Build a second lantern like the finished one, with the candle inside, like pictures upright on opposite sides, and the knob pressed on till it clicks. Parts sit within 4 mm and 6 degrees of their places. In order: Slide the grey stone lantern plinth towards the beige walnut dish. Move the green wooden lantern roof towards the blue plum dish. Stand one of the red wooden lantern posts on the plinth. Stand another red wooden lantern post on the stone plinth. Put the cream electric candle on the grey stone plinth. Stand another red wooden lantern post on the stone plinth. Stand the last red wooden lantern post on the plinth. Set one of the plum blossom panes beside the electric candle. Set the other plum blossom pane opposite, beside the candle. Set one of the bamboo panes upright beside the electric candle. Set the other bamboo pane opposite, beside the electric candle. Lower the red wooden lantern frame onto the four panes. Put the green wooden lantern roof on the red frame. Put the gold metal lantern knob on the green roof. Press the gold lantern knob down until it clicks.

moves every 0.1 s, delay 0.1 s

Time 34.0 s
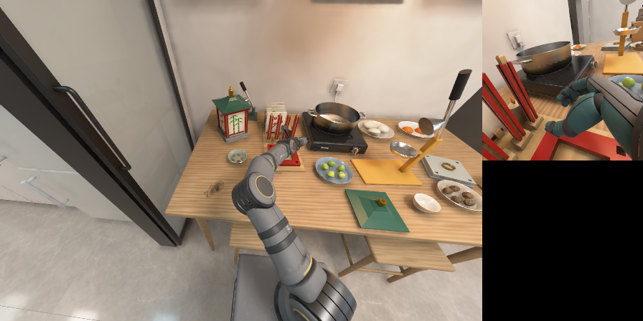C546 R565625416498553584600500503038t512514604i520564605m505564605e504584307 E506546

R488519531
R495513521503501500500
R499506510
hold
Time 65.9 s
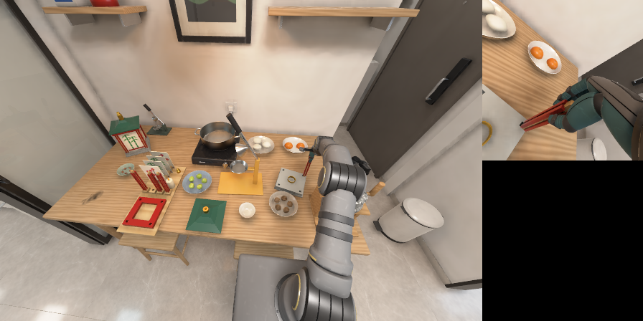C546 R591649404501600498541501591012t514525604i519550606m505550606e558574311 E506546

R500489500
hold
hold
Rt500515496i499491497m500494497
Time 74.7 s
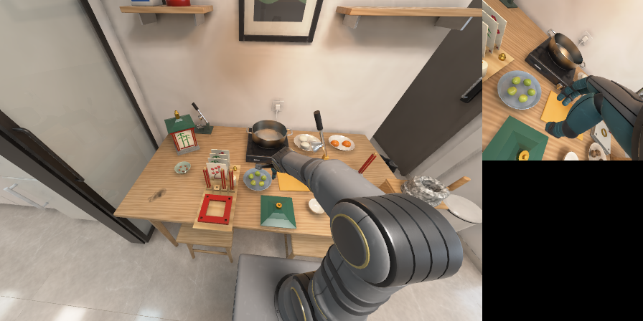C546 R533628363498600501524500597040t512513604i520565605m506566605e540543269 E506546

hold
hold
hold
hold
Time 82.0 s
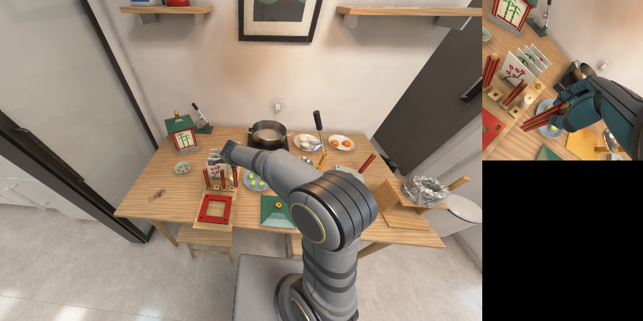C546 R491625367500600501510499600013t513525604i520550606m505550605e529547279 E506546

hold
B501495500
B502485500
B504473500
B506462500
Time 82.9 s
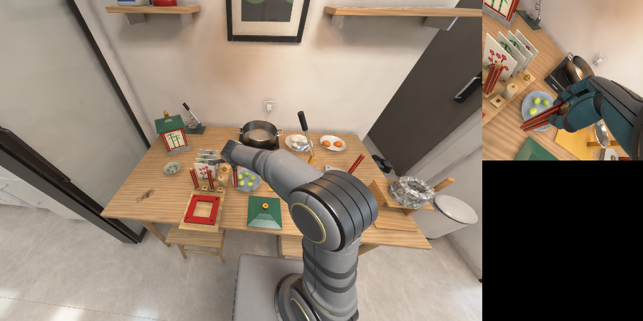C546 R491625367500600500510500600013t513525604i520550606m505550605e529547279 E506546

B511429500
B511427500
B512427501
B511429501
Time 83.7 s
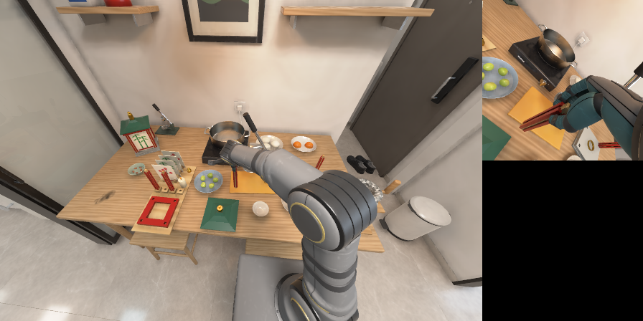C546 R490625367500600500510500600013t512525604i520550605m505551605e528547279 E506546

B505466501
B503476501
B502488500
hold
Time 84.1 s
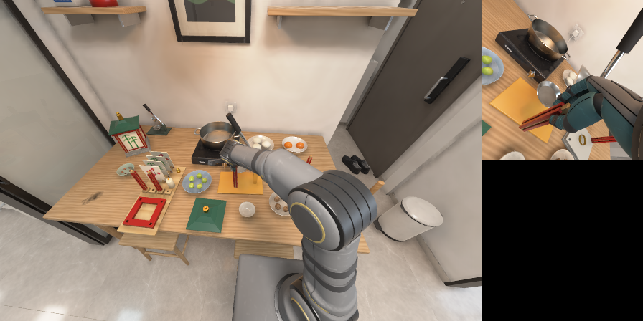C546 R490625367500600500510500600013t512525604i520550605m505551605e528547279 E506546

R499500500
hold
hold
hold
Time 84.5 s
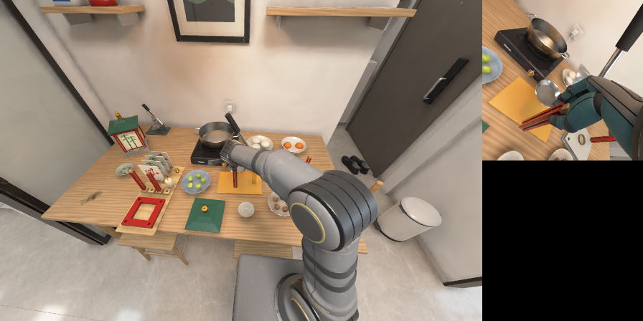C546 R491625367500600500510500600013t512525604i520550605m505551605e529547279 E506546

Rt502514496
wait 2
R510501499500501500500
R521502498
R539505497500503500500
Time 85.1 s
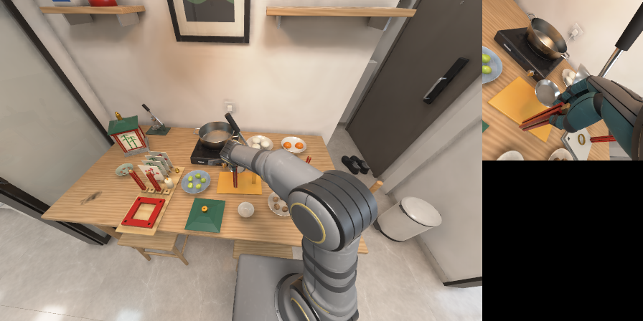C546 R491625367500600500510500600013t512525604i520550605m505550605e529547279 E506546

R553507499500504500500
R564510503500506500500
R568511509500506500500
R567512517500506500500
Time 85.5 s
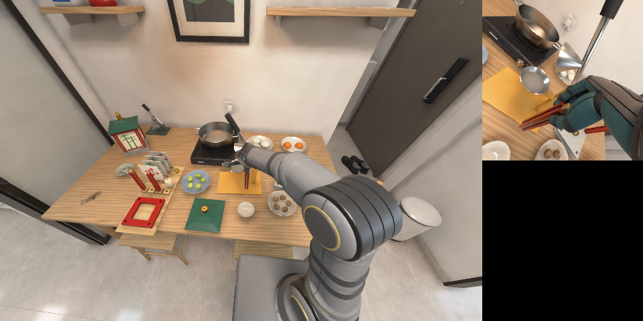C546 R507627367500600501514499599013t512525604i520550605m505550605e533545276 E506546

R565513524500507500500
R562513531500507500500
R560513535500507500500
R558513538501507500500
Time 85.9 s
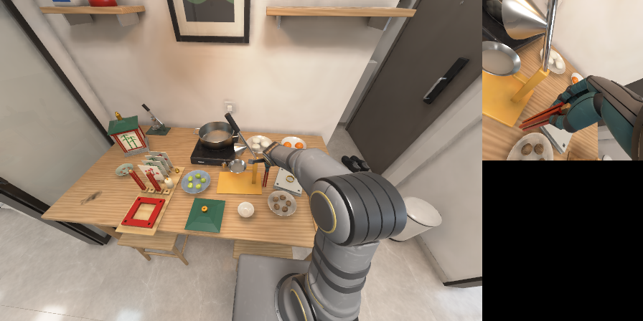C546 R530632374500600500522500597013t512525604i520550605m505550605e536546280 E506546

R556513540501507500500
R551512545501507500500
R546512550501506500500
R535512557501506500500
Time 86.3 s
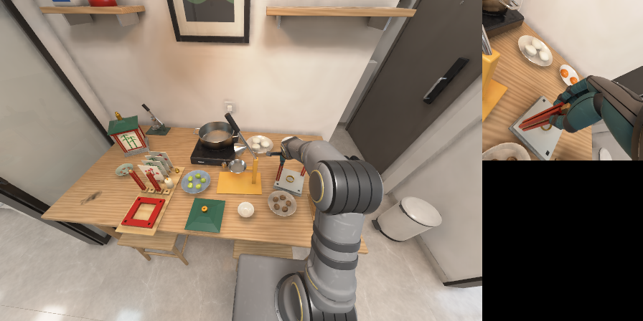C546 R549637388500600501530500595013t512525604i520550605m505550605e541553293 E506546

R525511561501505499500
R515511558501505499500
R509511550501504499500
R505513533t503514496
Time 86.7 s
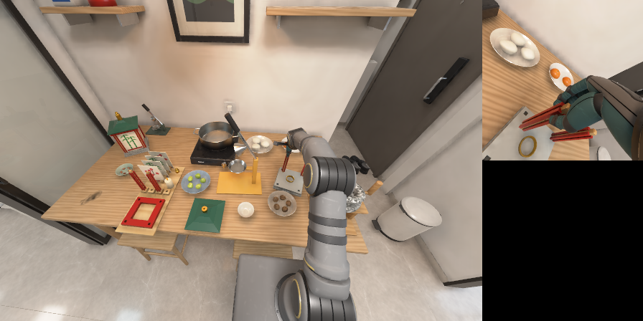C546 R560641408500600501537499593013t512525604i520550605m505550605e546568309 E506546

R502513517
R500510506
hold
hold
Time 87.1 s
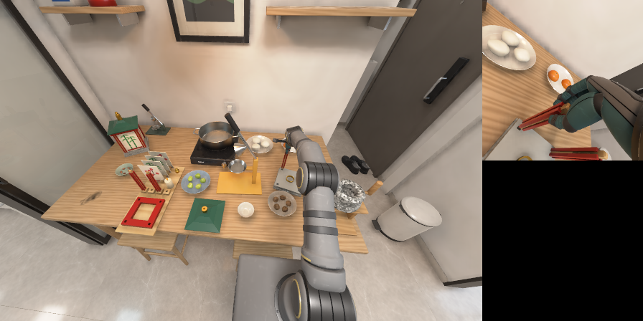C546 R561646417501600501539499592013t513525604i520550605m505550605e546579316 E506546

hold
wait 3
R499499499
hold
hold
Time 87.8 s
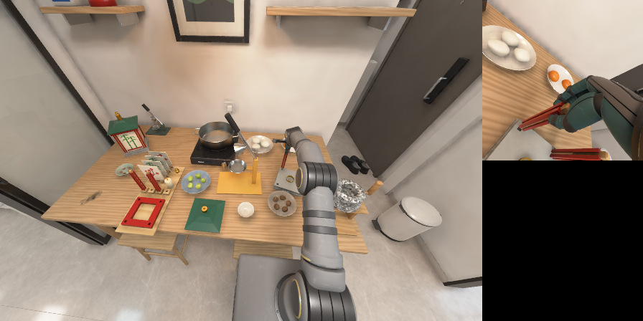C546 R561646417501600501539498592013t513525604i520550605m505550605e546579316 E506546

hold
R500500500500498501500
R501501499499497501500
R502503499499497501500
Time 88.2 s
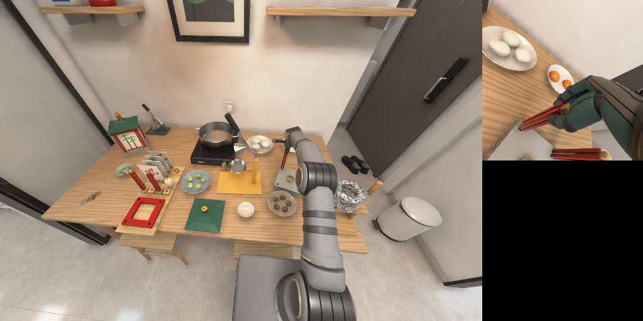C546 R561646417500600501538499593013t513525604i520550605m505550605e546578316 E506546

R502505499499497501500
R501508499
R500509500
R501510500
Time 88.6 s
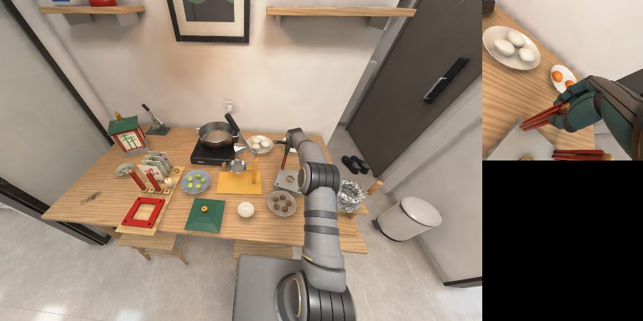C546 R561648417499600500535500594013t513525604i520550605m505550605e548579316 E506546

R501509500
R501506499
hold
Rt501514496
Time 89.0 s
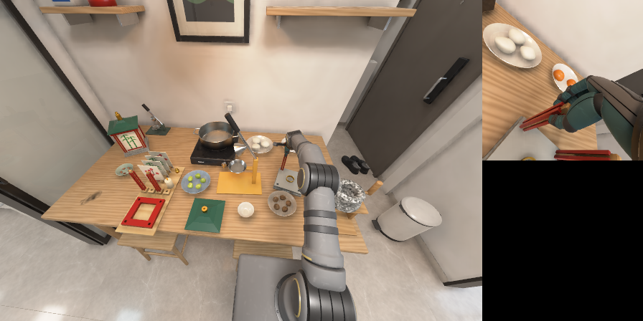C546 R561650417499600500535500594013t513525604i520550605m505550605e548580316 E506546

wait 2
R500501500t500507498i500496499m500497499
Rt501500500i500499500m500499500
Rt500499500i500501500m500501500
Rt500499500i500502500m500502500
Rt500499500i500503500m500503500
Rt500498500i500503500m500503500
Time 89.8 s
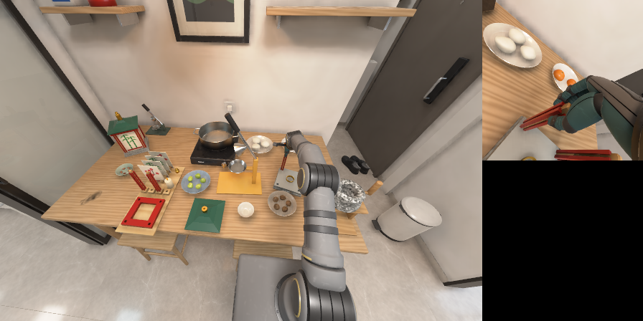C546 R561651417499600500535500594017t513522605i520552606m505552605e548580316 E506546

Rt500492500i500509500m500510500
Rt500490500i500512500m500513500
Rt500493500
hold
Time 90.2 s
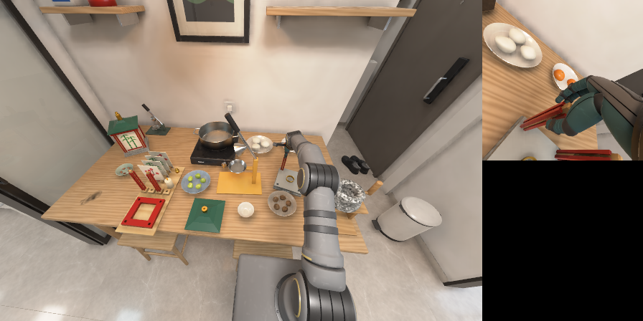C546 R561651417499600500535500594035t513515605i520562606m505563606e548580316 E506546

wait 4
R501499500
R501498500
R501496500
R500494500
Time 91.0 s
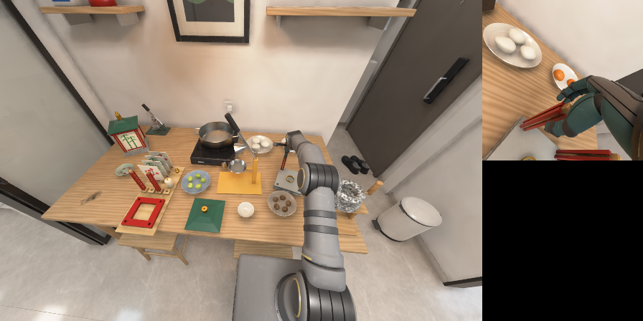C546 R561651417499600500535500594040t513513605i520565606m505566605e548580316 E506546

R499485498
R498471496
R492463487500499500500
R482463474500498500500
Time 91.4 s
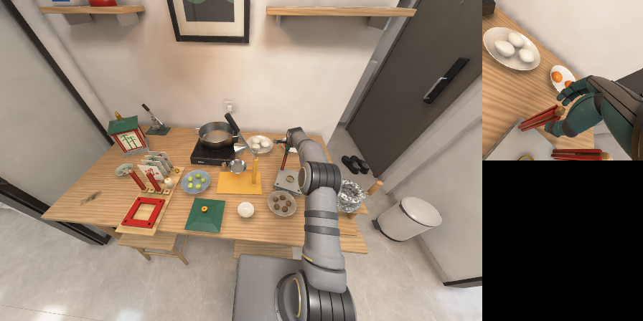C546 R561644416499600500535500594040t513513605i520565606m505566605e548578315 E506546

R472469460500497500500
R466474451500496500500
R463477447499495500500
R462479446499495500500
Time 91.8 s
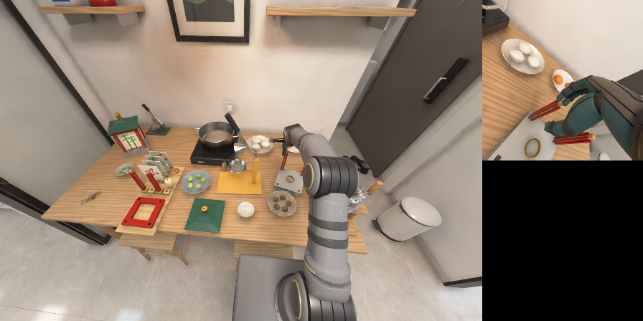C546 R551633403499600501531499595040t513513605i520565606m505566605e544562305 E506546

R459480447499495500500
R456483449499495500500
R452487452499495500500
R449492455499495500500
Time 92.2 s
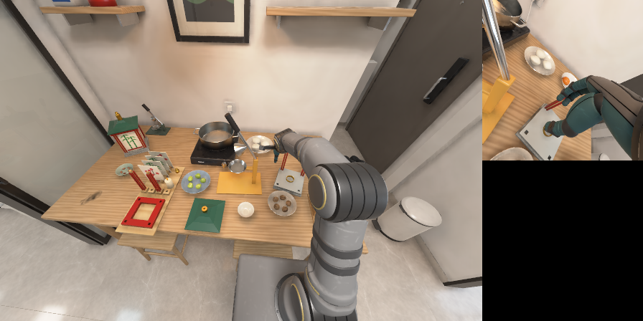C546 R537627384499600501525499597040t513513605i520565606m505566605e539550288 E506546

R445497459499495500500
R441502464499495500500
R439508470499495500500
R437513474499495500500
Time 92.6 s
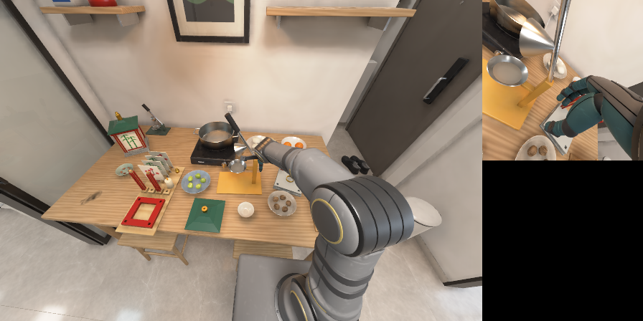C546 R517626370500600501519499598040t513513605i520565606m505566605e535545276 E506546

R437516478499496500500
R437517480500496500500
R439517482500496500500
R444516483500495500500
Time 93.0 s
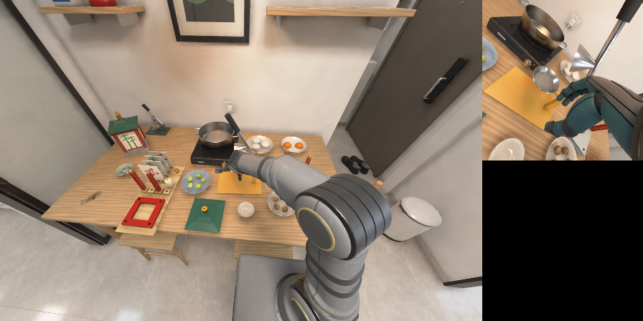C546 R495631362500600500514500599040t513513605i520565606m505566605e530546277 E506546

R454513486500496501500
R468509490
R482505495
R493502498
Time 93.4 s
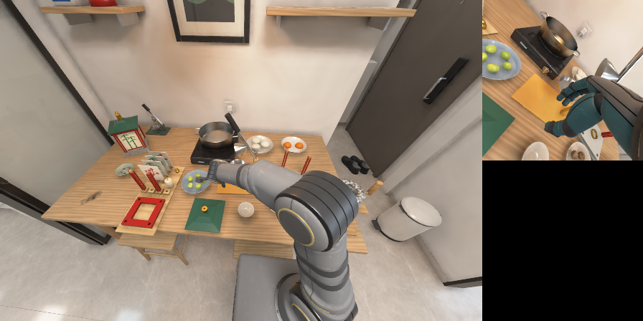C546 R479636357500600500510500599040t513513605i520565606m505566605e524548280 E506546

hold
R501499500
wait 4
R502500501
hold
hold
B500502500
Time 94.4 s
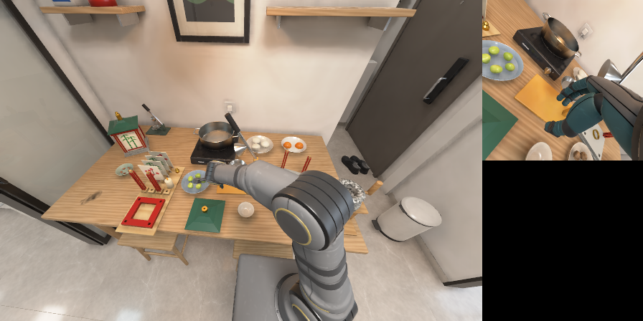C546 R478636357500600500510500599040t513513605i520565606m505566605e523549280 E506546

B499510500
B497521500
B495532500
B493542500
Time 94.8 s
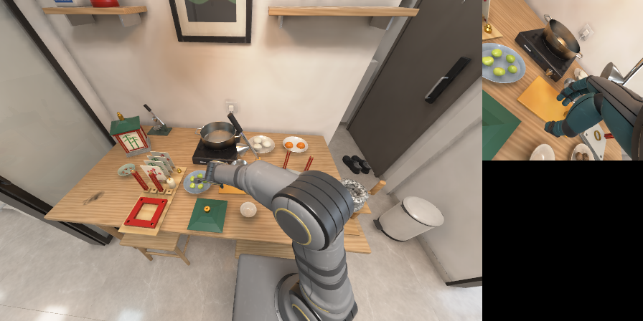C546 R478636357499600500510500599040t513513605i520565606m505566605e524549280 E506546

B492552500
B491560500
B490566501
B489570501
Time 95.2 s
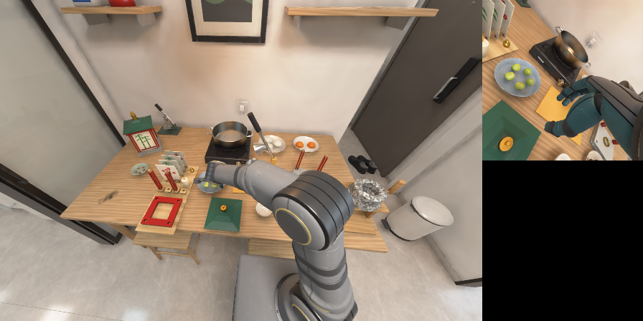C546 R478636357500600500510500599040t513513605i520565606m505566605e526549280 E506546

B488572500
B489573500
B489572500
B490569501
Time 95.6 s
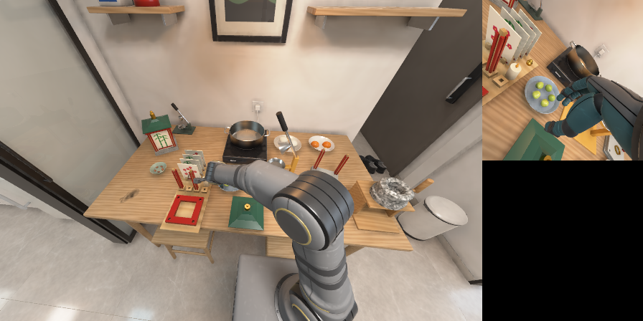C546 R478636357500600500510500599040t513513605i520565606m505566605e527549280 E506546

B490563500
B491556500
B492548500
B494539500
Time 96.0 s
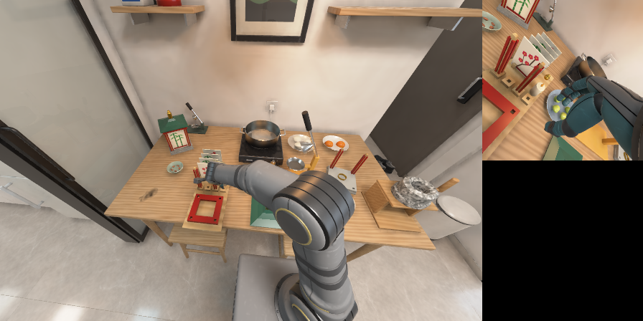C546 R479636357500600500510500599040t513513605i520565606m505566605e526549280 E506546

B496529500
B498517500
hold
hold
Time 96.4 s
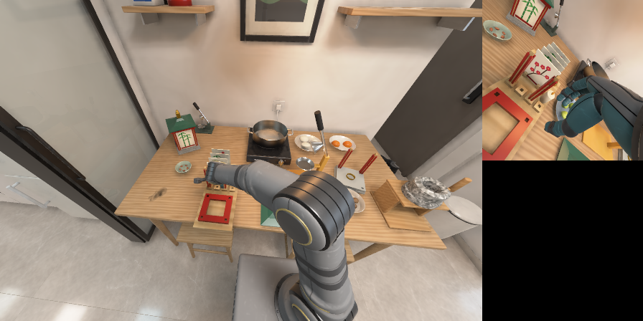C546 R479636357500600500510500599040t513513605i520565606m505566605e524548280 E506546

hold
hold
hold
hold
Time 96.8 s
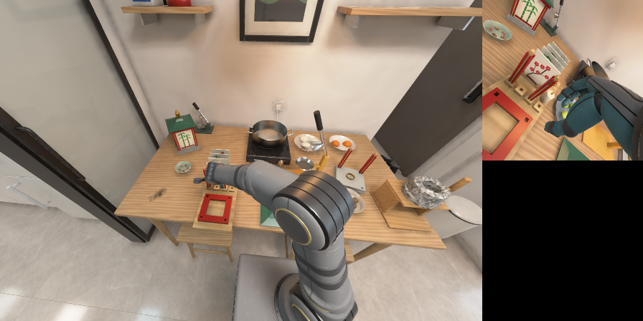C546 R478636357500600500510500599040t513513605i520565606m505566605e523549280 E506546

hold
R505503505500499500500t500496500i500504500m500503500
R510509512500497500500t500493500i500507500m500507500
R519518524500494500500
R526525534500492500500
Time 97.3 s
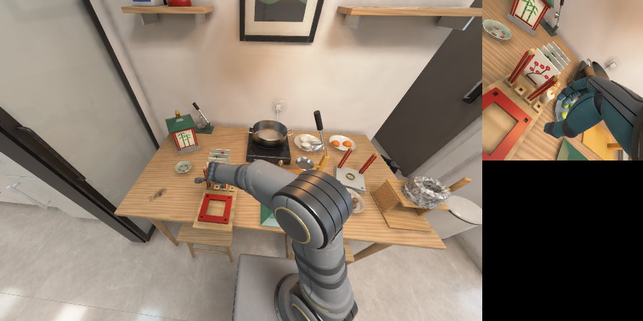C546 R479637358500600500509500600046t513510605i520569606m505569605e523549281 E506546

R527531543500491500500
R522534547500490500500
R512535551500489500500
R503534552500489500500
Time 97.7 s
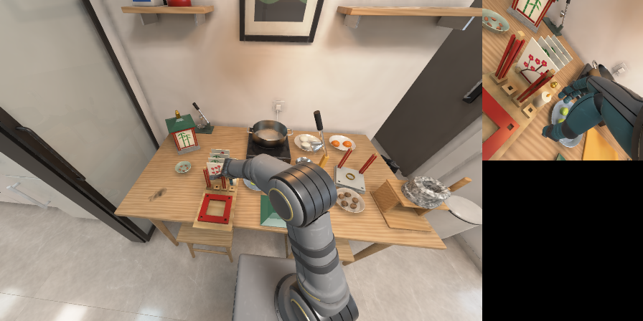C546 R487648372500600500499500600053t513507605i520572606m505573605e523554291 E506546

R496531549500490501500
R493528541501492501500
R494523527501494501500
R496517514
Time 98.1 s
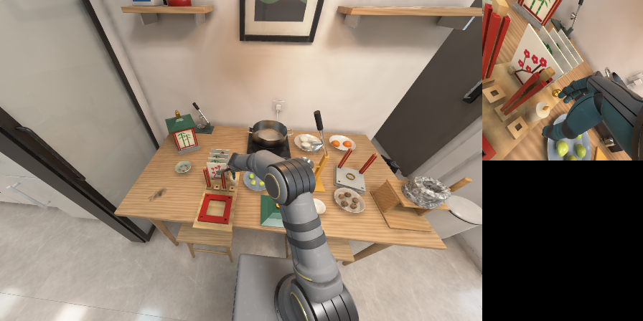C546 R487659388500600499486501599053t513507605i520572606m505573605e524567306 E506546

R499510505
hold
hold
hold
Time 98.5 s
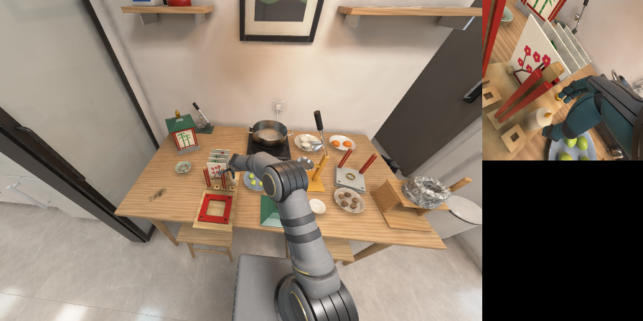C546 R486664392500600500483500599053t513506605i520572606m505573605e523572310 E506546

R501506500
R501514500
R501524500
R500528500
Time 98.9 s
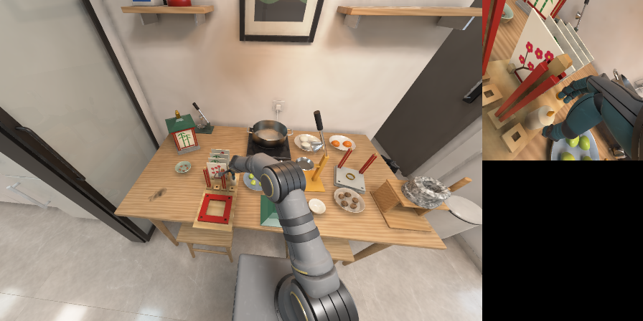C546 R486667392500600500484500599053t513506605i520572606m505573605e523573310 E506546

R501527500
R501520500
R501510500
hold
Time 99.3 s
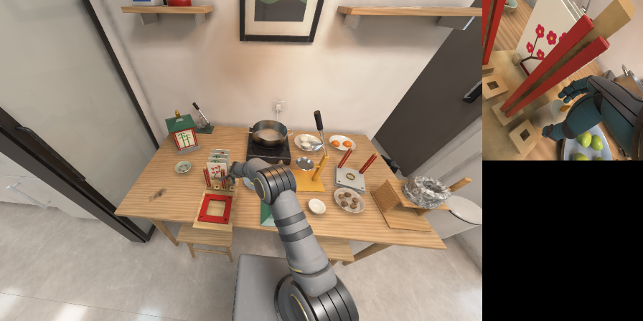C546 R486676392500600500483500599053t513506605i520572606m505573605e519578312 E506546

hold
hold
Rt500504500i500498500m500497500
Rt500506500i500496500m500495500
Rm500495500
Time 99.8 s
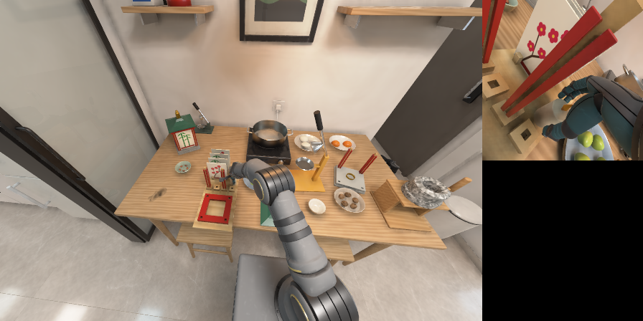C546 R486676392500600500483500599050t513508605i520571606m505571605e518579312 E506546

Rt500505500i500496500m500495500
Rt500504500i500495500m500495500
Rt500504500i500495500m500495500
Rt500504500i500495500m500495500
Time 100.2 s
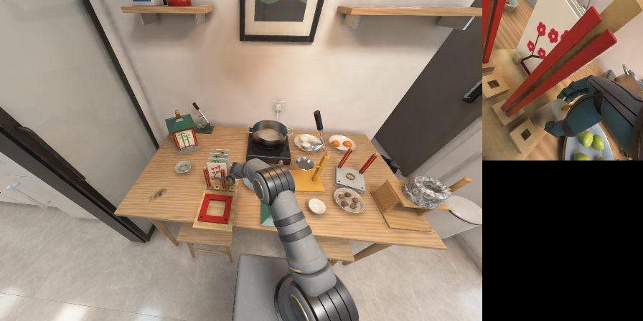C546 R486676392500600500483500599039t513514605i520566606m505565606e518579312 E506546

Rt500504500i500494500m500495500
Rt500504500i500494500m500495500
Rt500499500i500494500m500499500
R501500500t500505499i500498499m500498499
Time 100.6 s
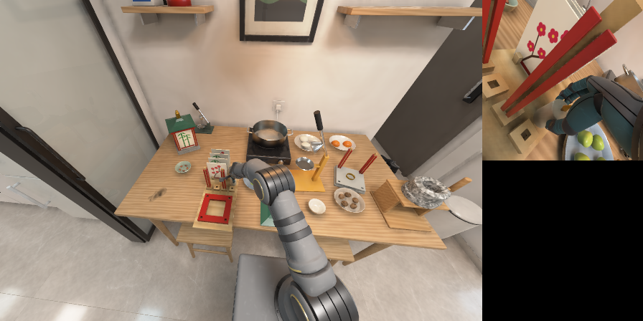C546 R486676392500600500483500599031t513516605i520560606m505560606e518579312 E506546

Rt501514497i499495498m500495498
Rt502522495i499492498m500491497
Rt502521495i499491498m500491497
R501498500i499489498m500489497
R501493500t501520494
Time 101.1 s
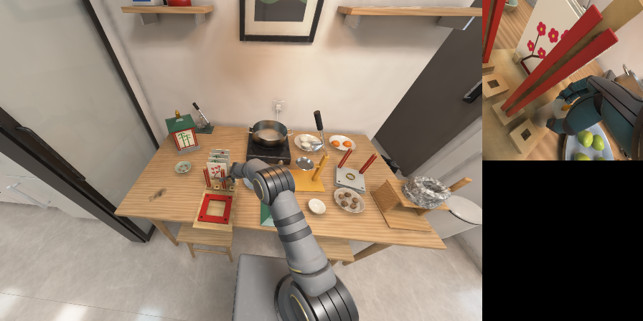C546 R486676392500600500483500599029t513518604i520560605m505560605e518579312 E506546

R501488500
R500484500i498489497
R500485500
R501490500
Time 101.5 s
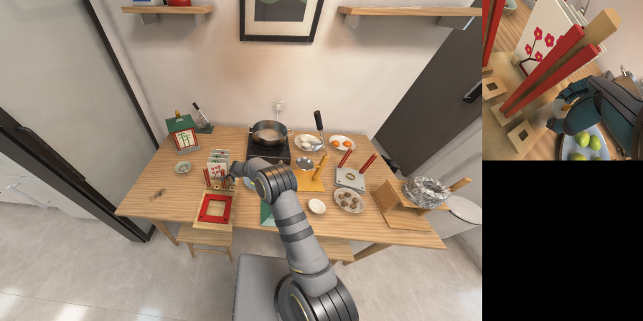C546 R486673392500600500483500599028t513518604i521559606m506560606e520577311 E506546

hold
hold
hold
R501492500
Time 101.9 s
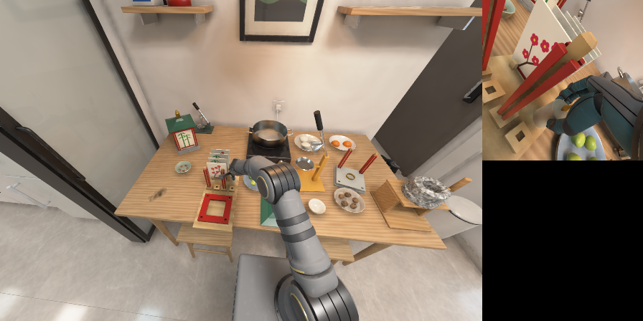C546 R486671392500600500483500599028t513518604i520559605m506559605e521576311 E506546

R502483499
R505467497500501500500
R510455494500503500500
R519449489500505500500
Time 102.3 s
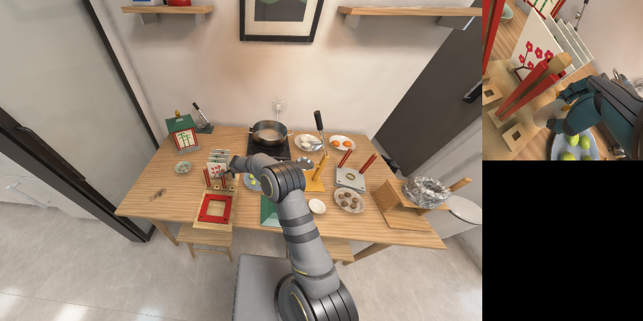C546 R487664392500600500484500599028t513518604i520559605m506559605e522573310 E506546

R528452482500507500500
R540464476500510500500e518464469
R548477471500512500500t503521494m499490496e515468468
R553489468500514500500e511473468
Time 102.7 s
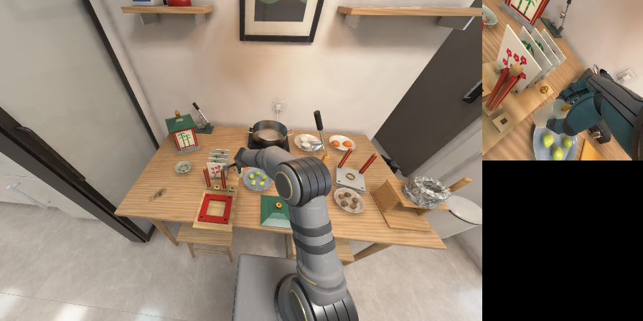C546 R497649386500600501493499600028t513518604i520559605m506559605e528560301 E506546

R554496467500514500500
R554499467499514500500
R553500467499514499500
R549501470499513499500
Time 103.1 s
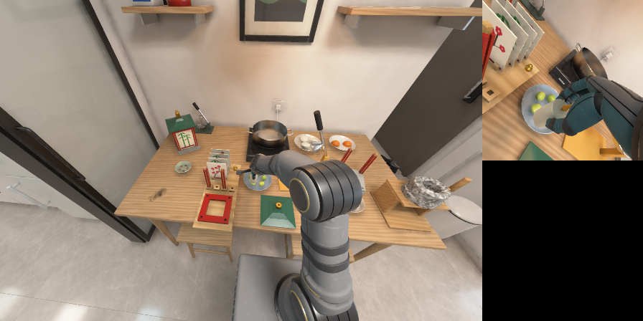C546 R516647374500600501510499600028t514518604i520559605m505559605e532551290 E506546

R542501474500511499500
R531501481500508500500
R520500488500505500500t501521495
R510500494
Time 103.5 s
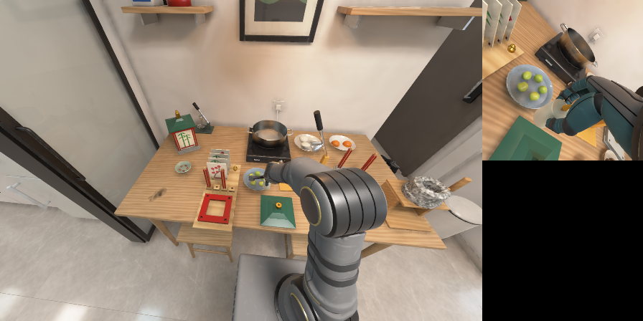C546 R529647366500600501522499597028t514518604i520559605m505559605e533547282 E506546

hold
R502500500
hold
hold
Rt500521494
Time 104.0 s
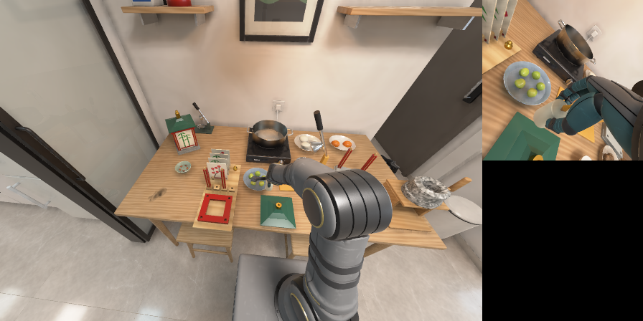C546 R531647365500600501524499597028t514518605i520559605m505559605e534547281 E506546

B501495500
B502485500
B504473500
B506462500
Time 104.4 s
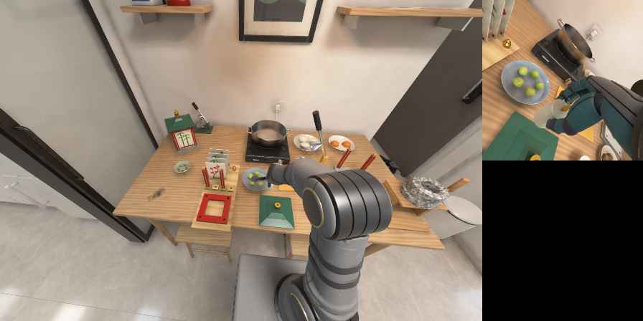C546 R531647365501600501524499597028t513518605i520559605m505559605e533547281 E506546

B508453500
B509444500
B510437500
B510432500
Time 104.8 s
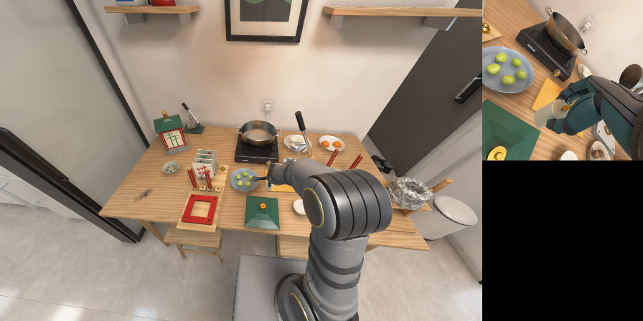C546 R531647365501600501524499597028t513518605i520559605m505559605e531547281 E506546

B511429500
B511428500
B512428500
B511430500
